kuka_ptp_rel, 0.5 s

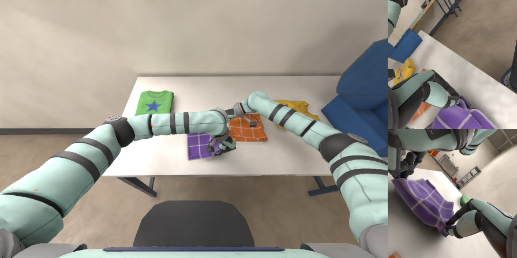R joints 56 47 -55 76 135 -66 -55, 518 -119 47, 0 26 -97, 0 97 26, 0, tips 11 31 105, 14 42 105, 6 38 53. L joints 73 14 -71 88 91 -78 15, 377 -123 47, 0 21 -98, 4 98 21, 0, tips 9 -33 104, 14 -40 105, 6 -38 53. Torso joints 250. Base. Head 0 48. Camera 133 -1 565, 58 0 -82, 0 -100 0

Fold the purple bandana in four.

R: PTP_REL {A1 -1.34, A2 -0.14, A3 -0.15, A4 -2.80, A5 1.73, A6 -0.75, A7 -3.91}
L: PTP_REL {A1 -0.93, A2 -3.51, A3 -0.73, A4 -4.91, A5 -1.90, A6 1.83, A7 -2.19}
